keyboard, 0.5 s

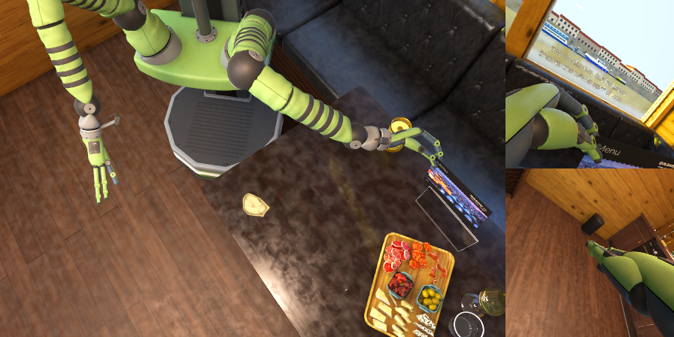R -595 1296 555, -25 96 -9, 18 -5 -98, 31, tips 63 122 85, 27 162 112, 4 174 119. L 472 1149 492, 70 35 -62, -70 18 -69, 0, tips 15 -37 146, 23 -50 144, 6 -49 143. Camera 1417, -5 92 39, 100 6 0

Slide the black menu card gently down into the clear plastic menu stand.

R> x1 L> d1 f10
